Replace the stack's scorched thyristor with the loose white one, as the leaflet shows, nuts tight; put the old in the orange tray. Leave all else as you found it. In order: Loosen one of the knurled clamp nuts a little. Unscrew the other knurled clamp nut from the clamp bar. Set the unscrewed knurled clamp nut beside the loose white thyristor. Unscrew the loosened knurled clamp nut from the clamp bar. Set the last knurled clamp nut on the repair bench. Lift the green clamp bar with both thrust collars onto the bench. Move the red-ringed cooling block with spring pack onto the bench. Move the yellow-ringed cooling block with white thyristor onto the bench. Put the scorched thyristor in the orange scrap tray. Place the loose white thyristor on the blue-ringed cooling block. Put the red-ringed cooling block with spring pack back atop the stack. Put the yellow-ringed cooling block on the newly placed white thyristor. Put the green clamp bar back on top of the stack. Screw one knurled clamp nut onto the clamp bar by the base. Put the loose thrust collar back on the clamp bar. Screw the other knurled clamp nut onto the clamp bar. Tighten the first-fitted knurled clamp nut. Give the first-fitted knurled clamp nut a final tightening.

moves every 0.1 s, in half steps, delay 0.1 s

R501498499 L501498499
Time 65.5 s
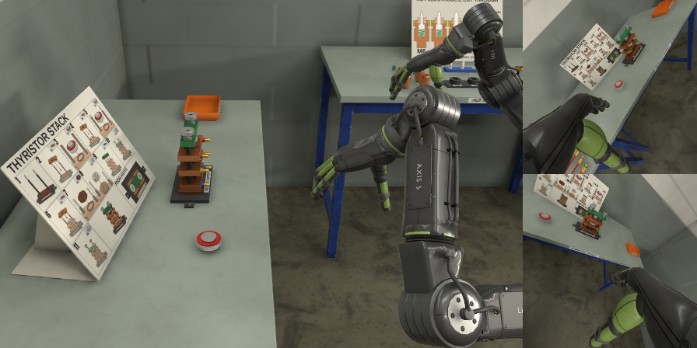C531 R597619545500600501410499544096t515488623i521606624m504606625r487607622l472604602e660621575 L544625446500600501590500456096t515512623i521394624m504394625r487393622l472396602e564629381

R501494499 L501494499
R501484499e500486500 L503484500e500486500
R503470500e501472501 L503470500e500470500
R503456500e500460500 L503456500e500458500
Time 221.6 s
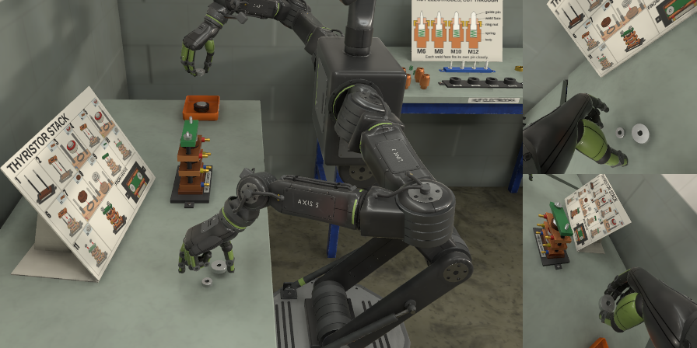C531 R457631624495600506421500439025t514526625i521566626m504565626r488559622l473561610e530603688 L474675456500600500600500503050t515498624i515407625m506457575r490460566l479460559e568618425

L500502500t500490488i500512487
L501504501t501490484i501511484
L501504501t501490488i501510490
L500502500t500492494i500503498
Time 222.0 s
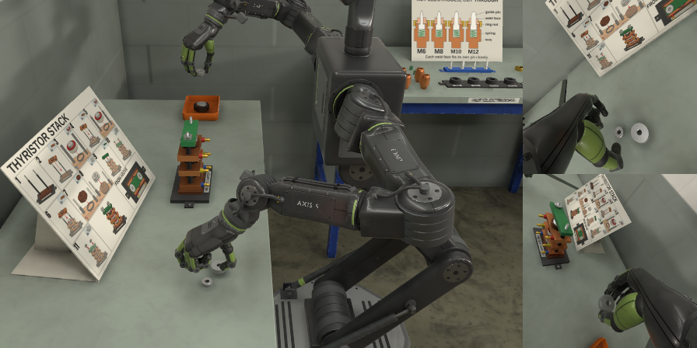C531 R457631624495600506421500439025t516525625i521567626m504565626r488559622l473561610e530603688 L474676456500600500600500503029t516485609i516423609m506457575r490460566l479460559e568618425

L501504499t500497499i500500501m500500498r500500499
L501504499t501495499i501505499m500500499r500500501
L500504500t500499499i500500499r500501500
L500502500t500496498i500502499m500500498r500500498l500500498
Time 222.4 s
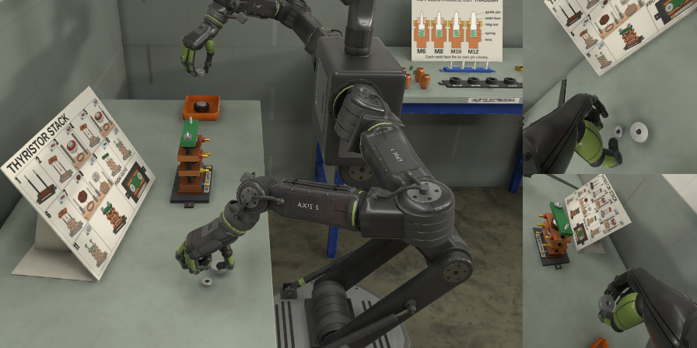C531 R457631624495600506421500439025t516525625i521567626m504565626r488559622l473561610e530603688 L474677456500600500600500503022t516479607i516427608m506457574r490460566l479460559e568618425

L500504500t500502500i500502499m500500501r500500499l500501500
Lt500499500i501506498m500499500l500500499
L501504501t500496499i501508497m500500497r500499498l500500498
L501504501t500501500i500501500m500500501r500500501l500500501
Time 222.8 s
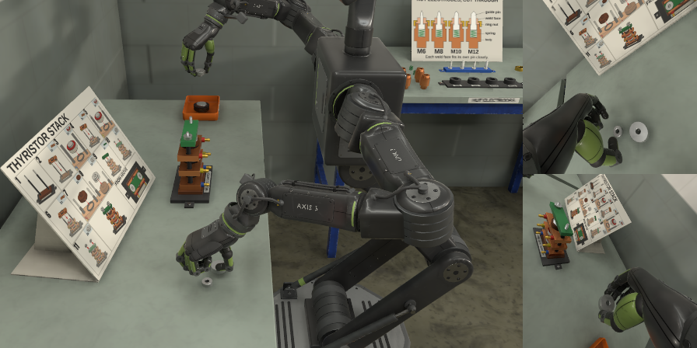C531 R457631624495600506421500439025t516525625i521567626m504565626r488559622l473561610e530603688 L474678456500600500600500503019t516478606i517431607m506456573r490460565l478461558e568618425

L501504499t501499500i500498501
L501502499
L500502500
L500502500
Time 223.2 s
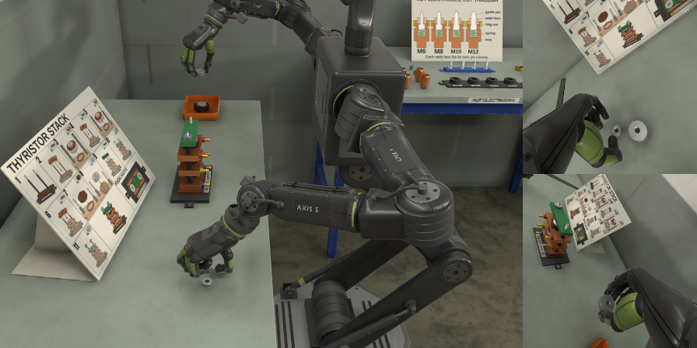C531 R457631624495600506421500439025t516525625i521567626m504565626r488559622l473561610e530603688 L475679456500600500600500503019t517477606i517429608m506457575r490460566l478461559e568618425

L500504500
L500504500
L500504500
L501504499
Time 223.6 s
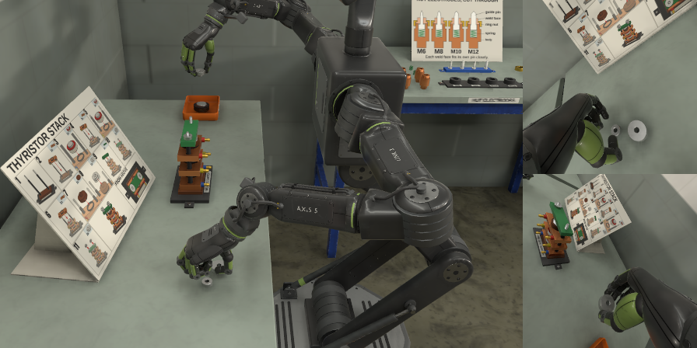C531 R457631624495600506421500439025t516525625i521567626m504565626r488559622l473561610e530603688 L475680455500600500600500503019t517477606i517429608m506457575r490460566l478461560e568618425

hold
Rt502529490
hold
hold
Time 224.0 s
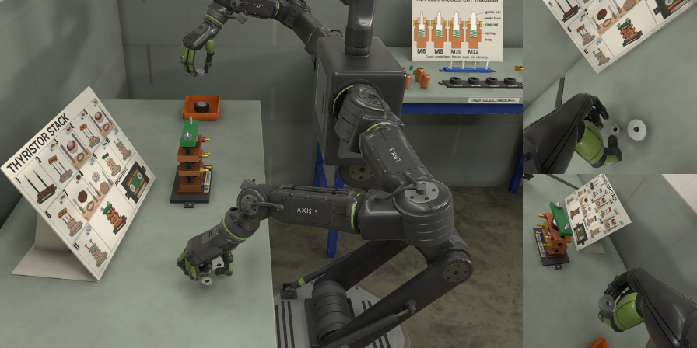C531 R457631624495600506421500439025t515526625i521567626m504565626r488559622l473561610e530603688 L475681455500600500600500503019t517477606i517429608m506457575r490460566l478461560e568618425

L499510501
L499522501
L500524500
L500518500
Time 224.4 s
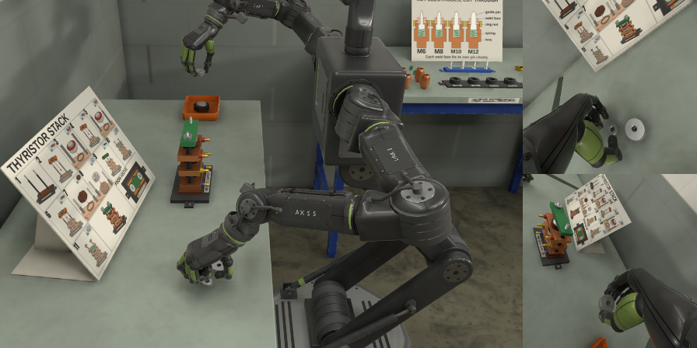C531 R457631624495600506421500439025t515526625i521566626m504565626r488559622l473561610e530603688 L474684455500600500600500503019t517477606i517429608m506457575r490460566l478461560e567618424

L500510500
hold
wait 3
L501500501
hold
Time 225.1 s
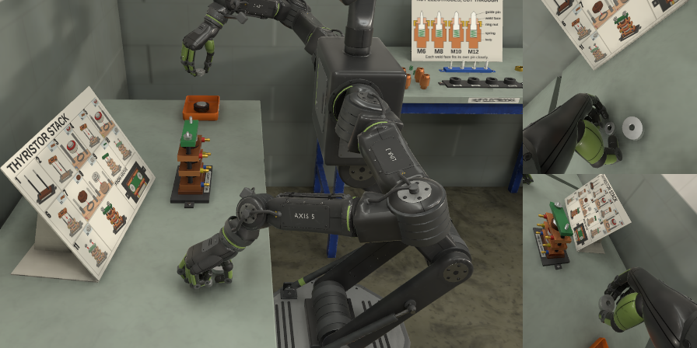C531 R457631624495600506421500439025t515526625i521566626m504565626r488559622l473561610e530603688 L474686455500600500600500503019t517477606i517429608m506457575r490460566l478461560e566617424

L500502500
L500502500
L500502500
hold
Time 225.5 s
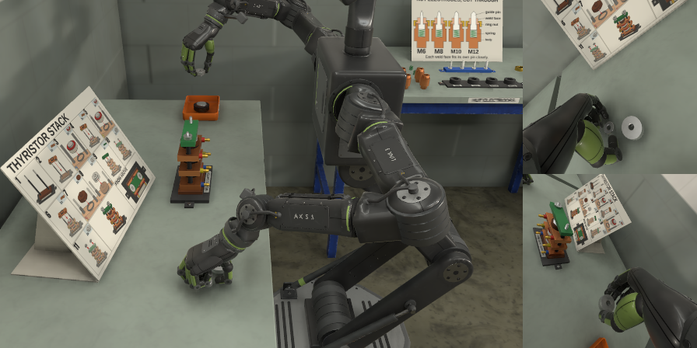C531 R457631624495600506421500439025t515526625i521566626m504565626r488559622l473561610e530603688 L474687455500600500600500503019t517477606i517429608m506457575r490460566l478461560e565617424

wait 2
Lt500495500i500505500
hold
Li500505500
Li500505500
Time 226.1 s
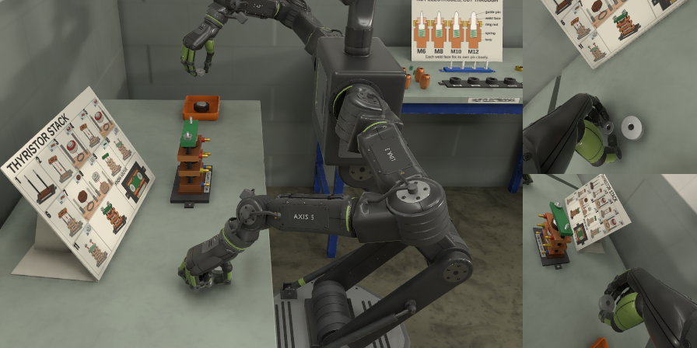C531 R457631624495600506421500439025t515526625i521566626m504565626r488559622l473561610e530603688 L474687455500600500600500503013t517473606i517433608m506457575r490460566l478461560e565617424

Lt500499500i500505500
Lt500498500i500505500
Lt501497500i501505500
L501500501t500500499i500502499m500500499
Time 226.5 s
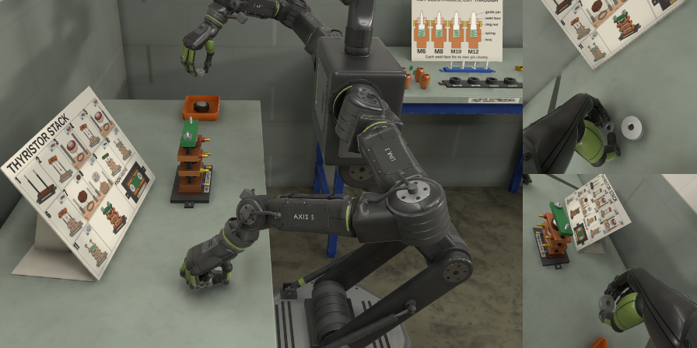C531 R457631624495600506421500439025t515526625i521566626m504565626r488559622l473561610e530603688 L474687455500600500600500503009t517471606i518438608m506457574r490460566l478461560e565617424

Lt501498499i501503498m500500497r500499498l501500498
Rt504528490 L501502501t500497498r500500497
Lt500496499i501504498m500500497l501500497
Lm500500497r500500497
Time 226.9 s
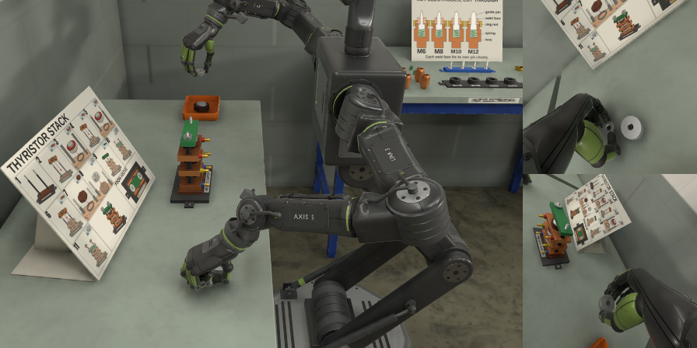C531 R457631624495600506421500439025t515526625i521567626m504565626r488559622l473561610e530603688 L474687455500600500600500503008t518470606i518438608m506457572r490460564l479461558e565617424

Lm500500497r500500497l501500497
L500502500m500500497r500500497
hold
Lm500500497r500499498l500499498
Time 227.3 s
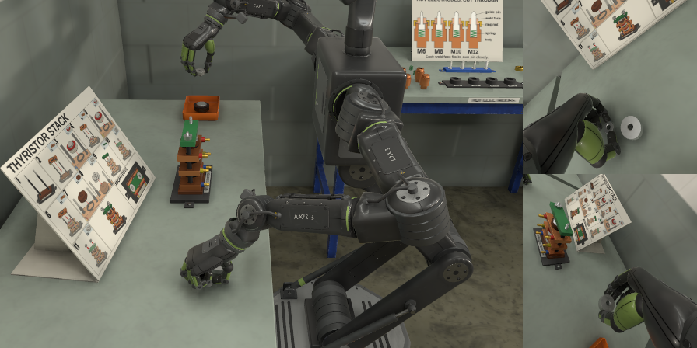C531 R457631624495600506421500439025t516526625i521567626m504565626r488559622l473561610e530603688 L474687455500600500600500503007t518470606i518438608m506457568r490460560l479461555e565617424

L501500499
hold
Lm500499498r499499498l500499499
L500502500
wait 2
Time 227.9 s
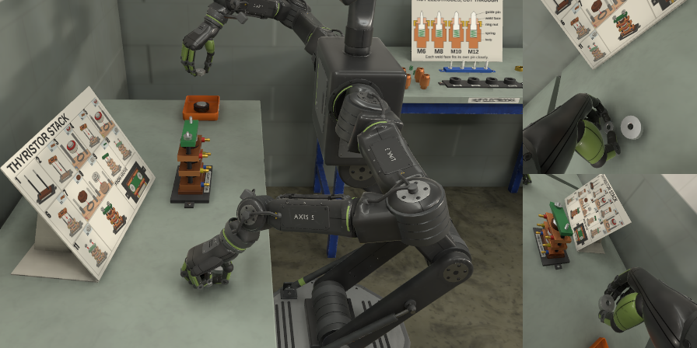C531 R457631624495600505421500439025t516526625i521567626m504565626r488559622l473561610e530603688 L474687455500600500600500503008t518470606i518437608m506456564r490459558l479459552e565617424

L500494500i501506498r500499499
L500486500t500497499m500499499l500499499
L500480500
L500478500r500499499
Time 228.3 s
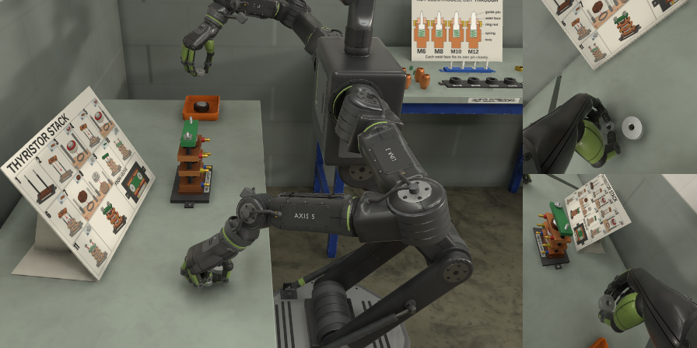C531 R457631624495600506421500439025t516526625i521567626m504565626r488559622l473561610e530603688 L474686455500600500600500503008t518470606i518438608m506455564r490458557l478458552e566617424

L500474500
L500470500
L499466501
L499464501
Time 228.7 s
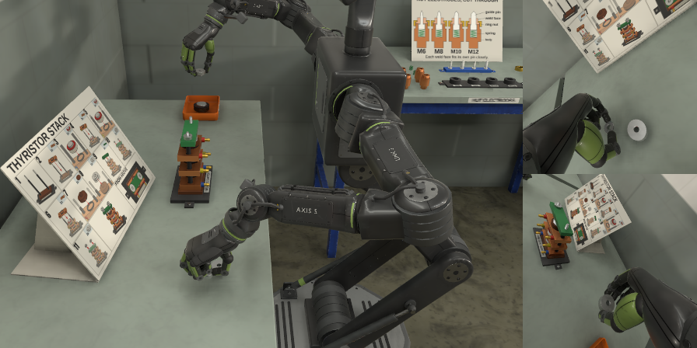C531 R457631624495600506421500439025t516526625i521567626m504565626r488559622l473561610e530603688 L474679455500600500600500503008t518470607i518438608m506455563r490457556l478458551e568618425

L500476500
L501490501
hold
hold
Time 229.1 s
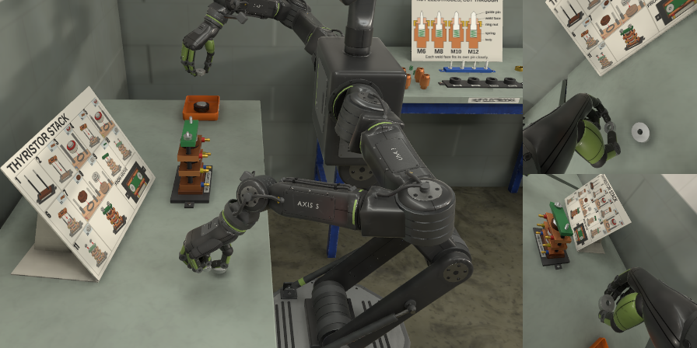C531 R457631624495600506421500439025t516526625i521567626m504565626r488559622l473561610e530603688 L474676455500600500600500503008t518470607i518438608m506455563r490457556l478458551e568618425

L500478500
L500452500
L500422503
L497400508
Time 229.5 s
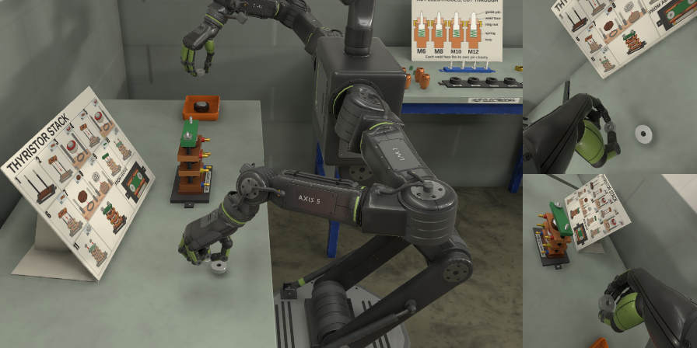C531 R457631624495600506421500439025t516526625i521567626m504565626r488559622l473561610e530603688 L474667456499600500600501503008t518470607i518438608m506455563r490457556l478458551e569618425

L497392520
L495396532499500499500
Rt502528491 L490402551
L486410566
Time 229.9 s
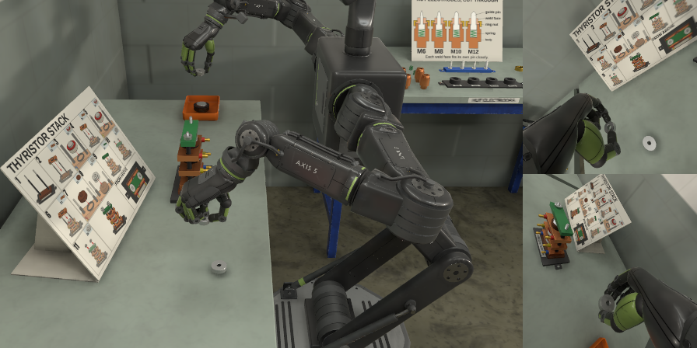C531 R457631624495600506421500439025t516526625i521567626m504565626r488559622l473561610e530603688 L473645462500600500600500503008t518470607i518438608m506455563r490457556l478458551e561615424

L484426582
L484444593501500499500e409450509
L484462601e405444516
L483474607e400440526
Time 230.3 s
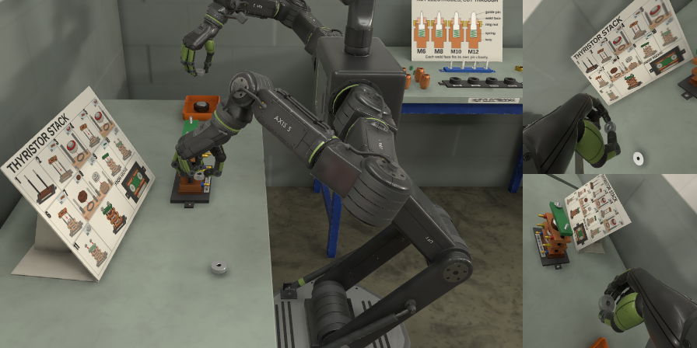C531 R457631624495600506421500439025t515525625i521566626m504565626r488559622l473561610e530603688 L470633479500600500600500503008t518470607i518438608m506455563r490457556l478458551e547608424

L482490609501500499500e399444536
L481494610e397442549
L481498610
L482498611
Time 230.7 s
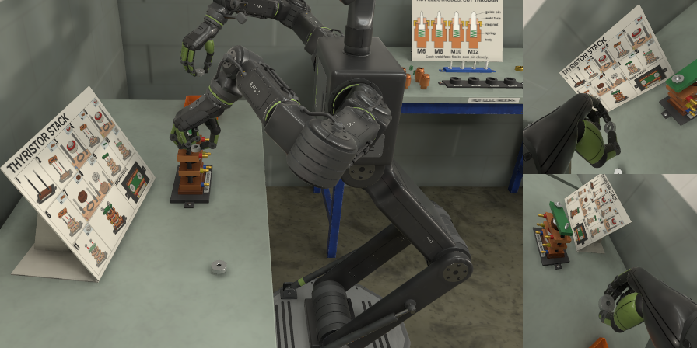C531 R457631624496600506421500439025t515525625i521566626m504565626r488559622l473561610e530603688 L466631506501600500600499503008t518470607i518438608m506455563r490457556l478458551e520592435

L483498610
L485498609e415458587
L483498610503500500500e423462593
L482496609e430470597
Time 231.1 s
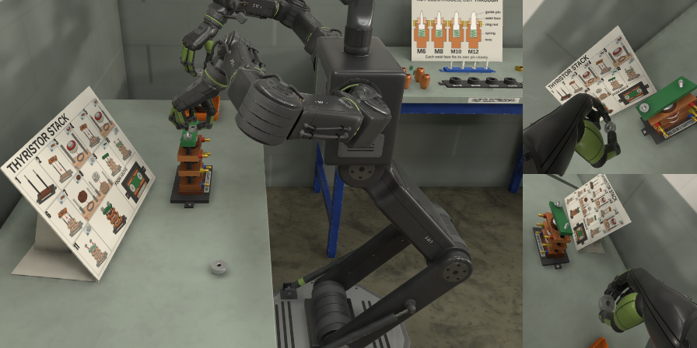C531 R457631624496600506421500439025t515525625i521566626m504565626r488559622l473561610e530603688 L463631527501600501600499503008t518470607i518438608m506455563r490457556l478458551e505586449

L483498607e438478600
L483498607e445482605
L483498607e455486606
L484500601e464492601
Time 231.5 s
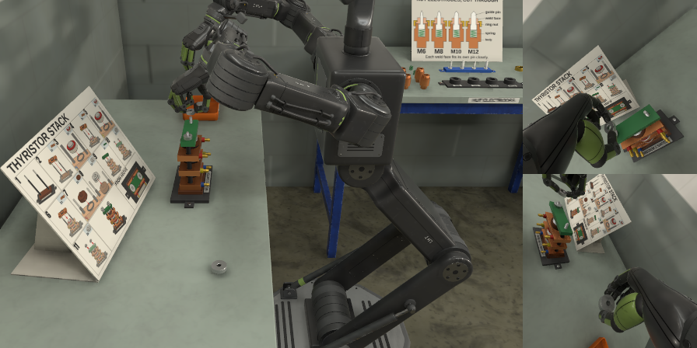C531 R457631624495600505421500439025t515525625i521566626m504565626r488559622l473561610e530603688 L458631554502600501600498503008t518470607i518438608m506455563r490457556l478458551e489579476

L490512573e474502574
L496520540503500500500
L500516514
hold
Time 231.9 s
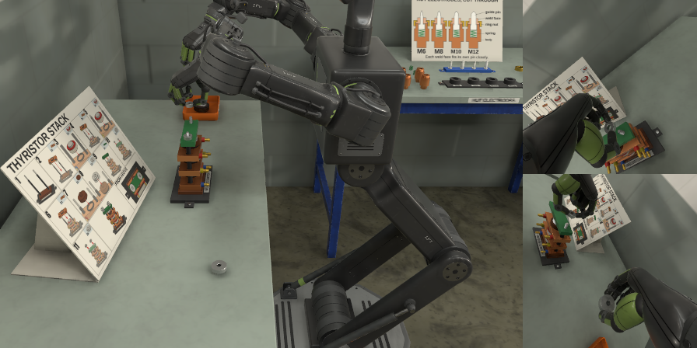C531 R457631624495600505421500439025t515525625i521566626m504565626r488559622l473561610e530602688 L456635565503600502600497503008t518470607i518438608m506455563r490457556l478458551e485580487

hold
hold
L501498499
hold
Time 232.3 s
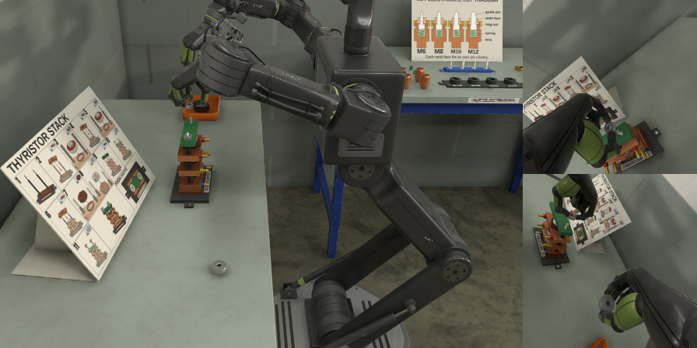C531 R457631624495600505421500439025t515525625i521566626m504565626r488559622l473561610e530603688 L456635565502600502600498503008t518470607i518438608m506455563r490457556l478458551e485581487

L502498496
L503498494
hold
hold
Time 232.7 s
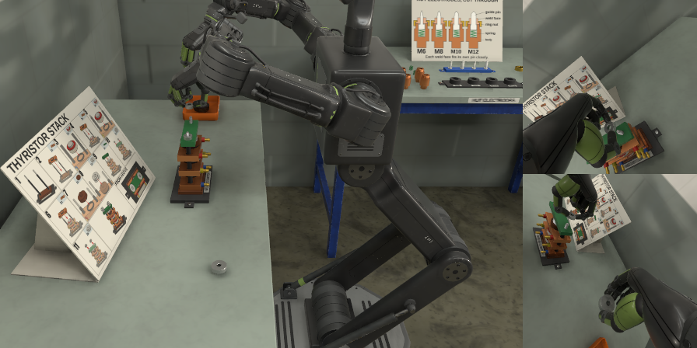C531 R457631624496600505421500439025t515525625i521566626m504565626r488559622l473561610e530603688 L456635565502600502600498503008t518470607i518438608m506455563r490457556l478458551e485581487

hold
L504510499
L504520499
L504524499499500499500
Rt504528491 L504520499
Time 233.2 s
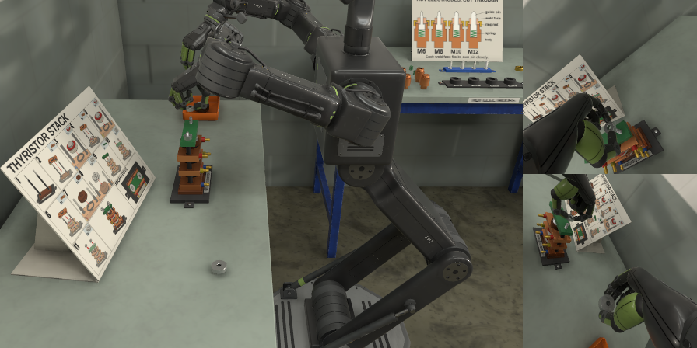C531 R457631624495600505421500439025t515525625i521566626m504565626r488559622l473561610e530603688 L457638565502600502600498503008t518470607i518438608m506455563r490457556l478458551e484582487

L503516497
L503512497
L501510499
L501508499
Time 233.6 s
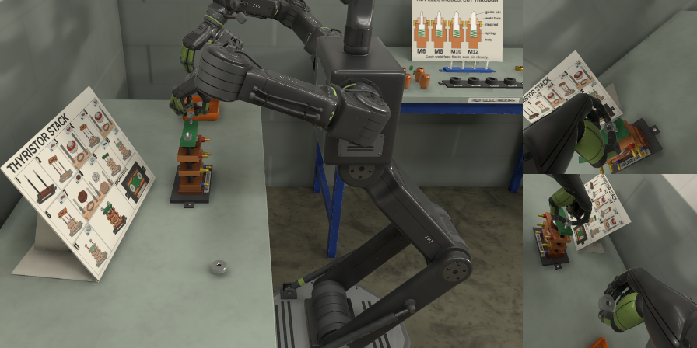C531 R457631624496600505421500439025t516525625i521566626m504565626r488559622l473561610e530603688 L457641565503600502600497503008t518470607i518438608m506455563r490457556l478458551e484584487

L503508497
L503510497
L501510499
L501508499
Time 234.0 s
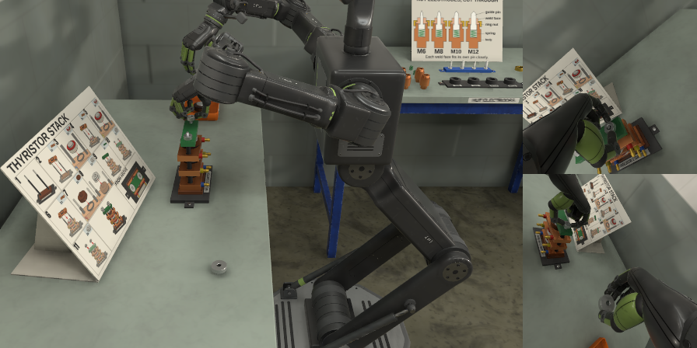C531 R457631624495600505421500439025t516525625i521566626m504565626r488559622l473561610e530603688 L457644565503600502600497503008t518470607i518438608m506455563r490457556l478458551e483585488

hold
hold
hold
L503500497t499498499i500503498
Lt501500500i500501500
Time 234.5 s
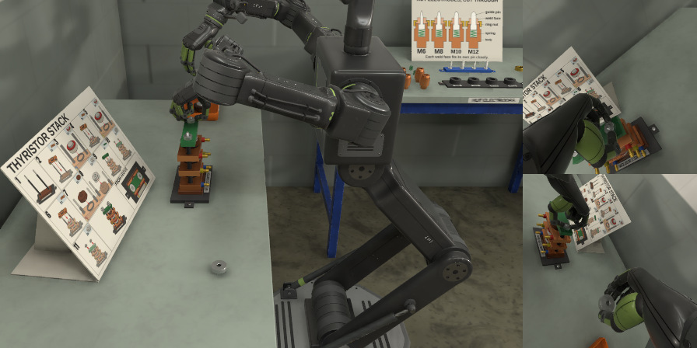C531 R457631624495600505421500439025t516525625i521566626m504565626r488559622l473561610e530603688 L457645565503600502600497503008t518470607i518438608m506455563r490457556l478458551e483586488

Lt500502500i500498500
Lt500505500i500496500
Lt498510499i499489499m500501503r500501502l500501501
Lt499508500i499491499m500501506r500502504l501502505
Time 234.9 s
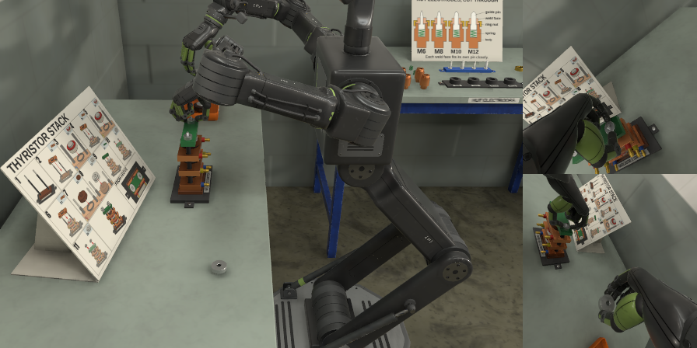C531 R457631624495600505421500439025t516525625i521566626m504565626r488559622l473561610e530603688 L457645565503600502600497503013t518473607i518435608m506455563r490457556l478458551e483586488

Lt499504500i499495499m500502507l500501503
Lm500501507r500501507l501502503
L501492499m500500505l501502503
L501482499
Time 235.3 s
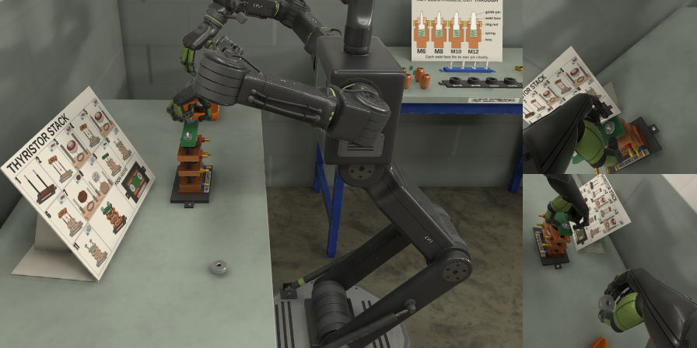C531 R457631624495600505421500439025t516525625i521566626m504565626r488559622l473561610e530603688 L457645565503600502600497503022t517479606i517427607m506457572r490460563l479460555e483586488

L501468499r500500502l500500502e507482502
R503494497 L503456494m500500501l500500501e511474497
R503484489 L509444472l500500501
R502474476 L517438445499500501500l500500501
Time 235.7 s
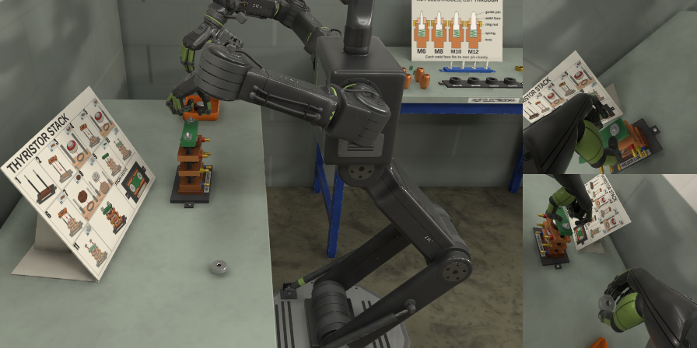C531 R457631624496600505421500439025t516525625i521566626m504565626r488559622l473561610e530602688 L457638564503600502600497503022t517479606i517427607m506456574r490460566l479461558e485581485

R501478443e466470482 L522458418
R502490412e448464472 L526484400497500500500l500499501
R502496398e440460463 L528498393497500500500
R502498395 L528498393497500500500
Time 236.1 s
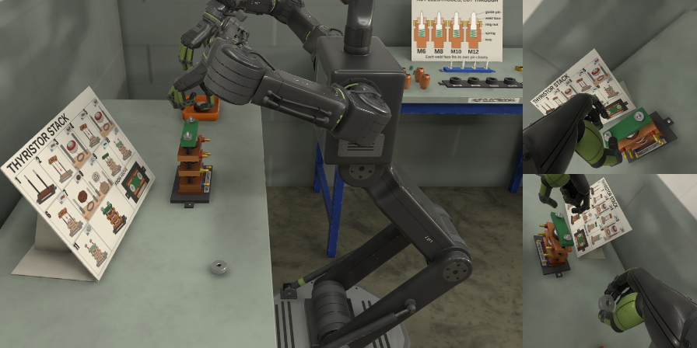C531 R457628611496600506421500439025t516525625i521566626m504565626r488559622l473561610e520595682 L461631546502600500600498503022t517479606i517427607m506457574r490460566l478461559e494580466

R501498397 L528498396497500500500
R501498397t502528491 L528498399497500500500e566518412
R501496397 L529498397496500501500
R502496395 L529498395
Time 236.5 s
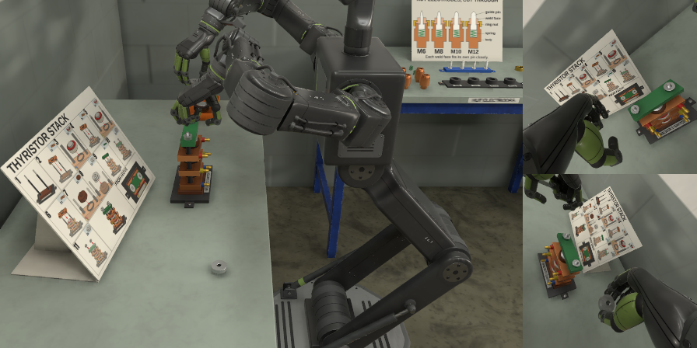C531 R457628589496600506421500439025t515525625i521566626m504565626r488559622l473561610e505587670 L467631524501600499600499503022t517479606i517427607m506457574r490460566l478461560e508585446

R504498397500500500500 L529500395496500498500
R502500404e449468421 L528502396496500498500
R503506431 L528508399
R502510459 L529516400497500500500
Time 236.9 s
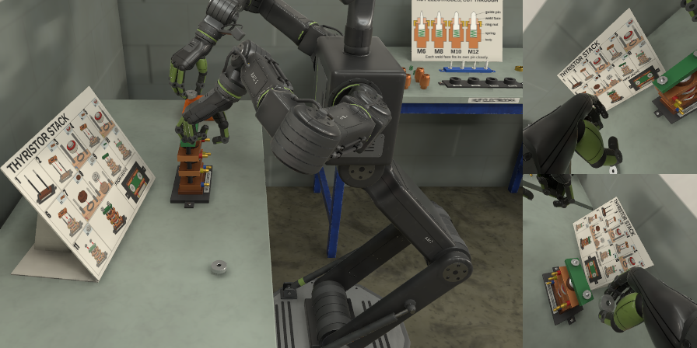C531 R457628570496600506421500439025t515525625i521566626m504565626r488559622l473561610e496582657 L471631503501600496600499503022t517479606i517427607m506457574r490460566l478461560e522593434

R503506483 L526528406496500501500
R501502499 L525540413
L523558420497500500500
L520572428497500500500
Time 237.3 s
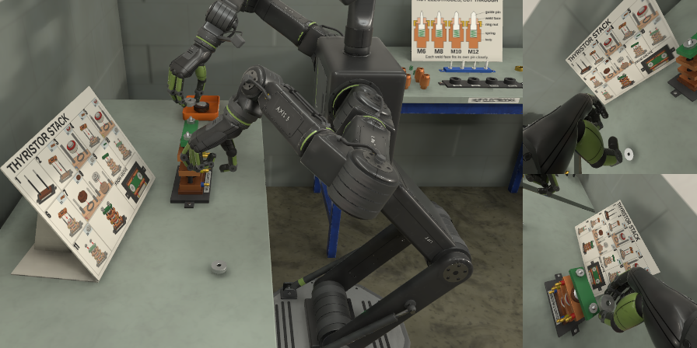C531 R457630564496600506421500439025t515525625i521566626m504565626r488559622l473561610e493581652 L477638482500600495600500503022t517479606i517427607m506457574r490460566l478461560e545607425

L517586445
L514594459
L510596476499500501500e542522507
L506594486e524514505
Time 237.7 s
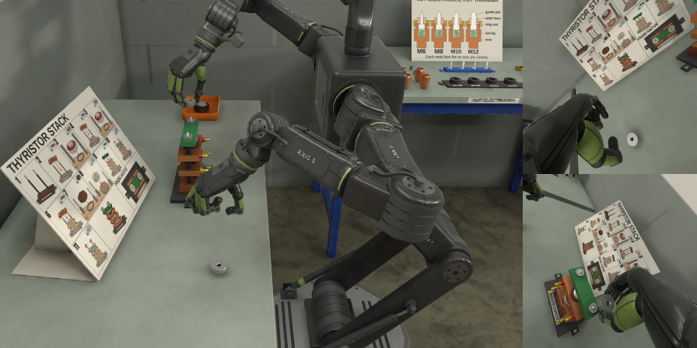C531 R457630564495600506421500439025t515525625i521566626m504565626r488559622l473561610e493581653 L480656469501600494600500503022t517479606i517427607m506457574r490460566l478461560e563615424

L504576496e508506503
L503556500
L501528501
R501498501 L501508501
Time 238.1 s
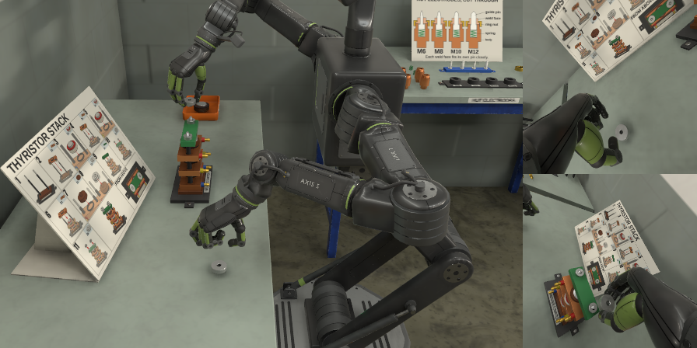C531 R457630564495600506421500439025t515525625i521566626m504565626r488559622l473561610e493581653 L481674467500600493600500503022t517479606i517427607m506457574r490460566l478461560e565617424

hold
hold
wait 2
L500496503
L500496506
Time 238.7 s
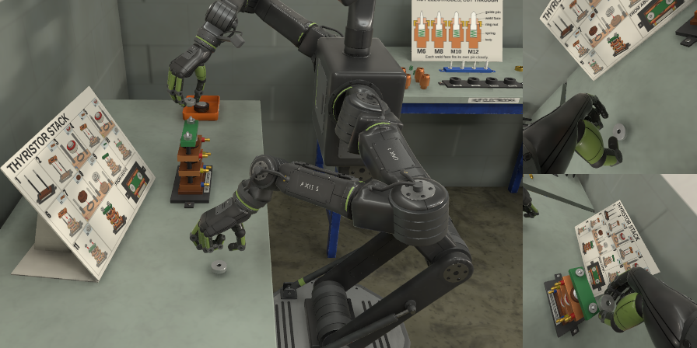C531 R457630564495600506421500439025t515525625i521566626m504565626r488559622l473561610e493581653 L480674467500600493600500503022t517479606i517427607m506457574r490460566l478461560e566617424

hold
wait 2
Lt500500501i500499502m500500501
Lt501505509i499492511m500499512r500501505l501501501
Lt501516516i501480517m499490532r499499526l502503513
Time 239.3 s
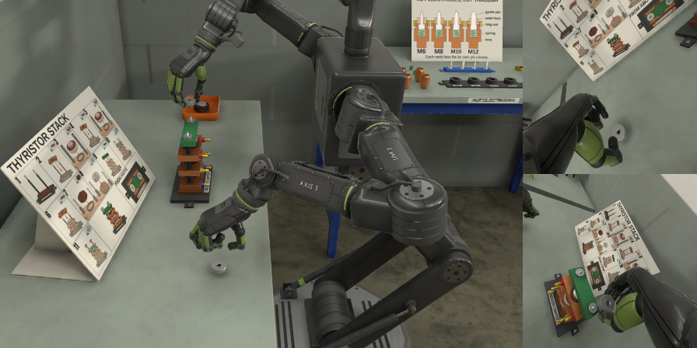C531 R457630564495600506421500439025t515525625i521566626m504565626r488559622l473561610e493581653 L480674467500600493600500503022t517479607i517427609m506457575r490460566l478461560e565617424

Lt501527515i502474513m498461546r497473550l499491538
Lt498527507i504480506m498441537r496441549l493459547
Lt499517501m499456518r499441528l491435528
Lt498508499i503495499m500475502r500464507l492447506
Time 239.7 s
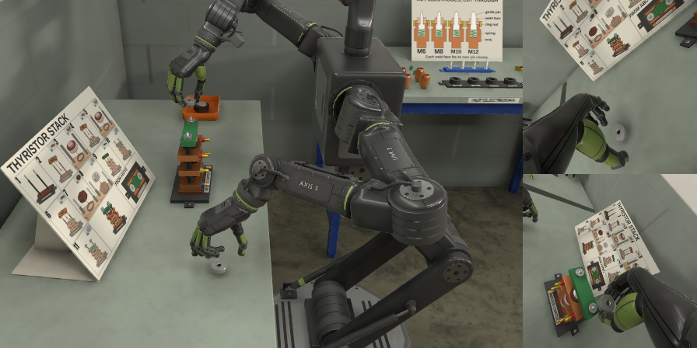C531 R457630564495600506421500439025t515525625i521566626m504565626r488559622l473561610e493581653 L480674467500600493600500503088t517507624i519398625m504411625r487422622l475439607e565617424

Lm500489499r501484498l499474494
Lr500491498l501490495
hold
hold
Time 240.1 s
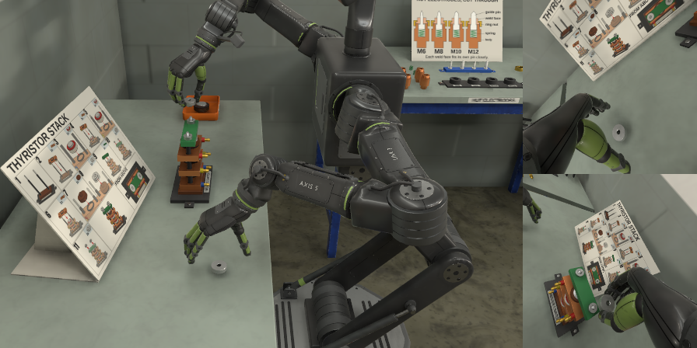C531 R457630564495600506421500439025t515525625i521566626m504565626r488559622l473561610e493581653 L480674467500600493600500503096t515512623i521398626m504395625r488396622l471398604e565617424

hold
R503514503499500499500 L501514499t500494501i500501500m500504500r500504500l500502501
R504528502 L500530497t500484501i500509499m500513500r500513500l500509505
R504534502499502499500 L500536497t500485501i500508499m500513500r500513500
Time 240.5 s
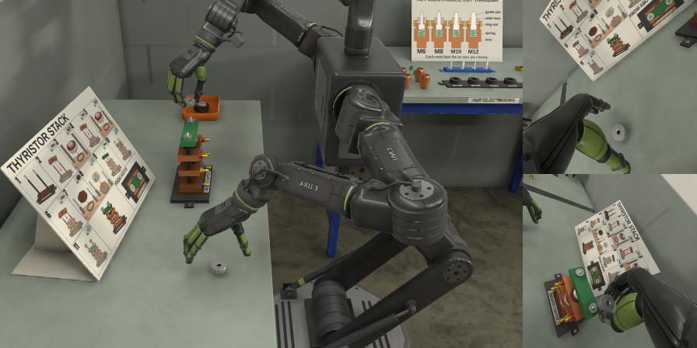C531 R457632564496600505421500439025t515525625i521566626m504565626r488559622l473561610e492583653 L480676467500600493600500503095t515509624i521401626m504396625r488396621l472397603e565617424

R503532503 L501530499t499488500i500507498m500513500r500512500l500507503
R503526503500504500500 L503518500t499487500i500509499m500513500r500513500l501510503
R503516503500508500500 Lt500488500i500513500m500512500r500513500l501512502
R501508501500518500500 Lt500494500i500512500m500511500r500511500l500511501
